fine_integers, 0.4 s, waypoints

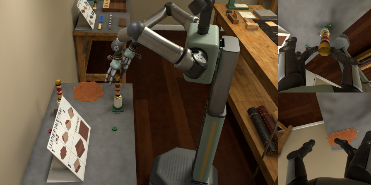R 587 -288 184, 41 4 -91, -9 100 0, 53, tips 0 -36 145, 23 103 129, 0 35 146, -23 101 131. L 548 21 261, 0 1 -100, -58 -81 -1, 28, tips 0 24 144, 23 -80 145, 0 -22 146, -23 -78 145. Base. Camera 115 1545 1291, 15 -80 -59, -98 -21 4
58750,-28775,18359,-1289,27144,250,5347,0,-3622,14465,2303,10285,12896,0,3495,14602,-2303,10071,13093,54811,2102,26105,-29847,9582,3,2822,0,2353,14421,2303,-7970,14459,0,-2238,14586,-2303,-7774,14514,0,0,0

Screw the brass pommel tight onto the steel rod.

58732,-28798,18362,-1292,27145,240,5449,0,-3619,14459,2303,10277,12905,0,3527,14605,-2303,10356,12897,54784,2065,26224,-24784,19193,24,1334,0,54,13482,2303,-7934,14477,0,1355,12822,-2303,-7745,14528,5,7,-2
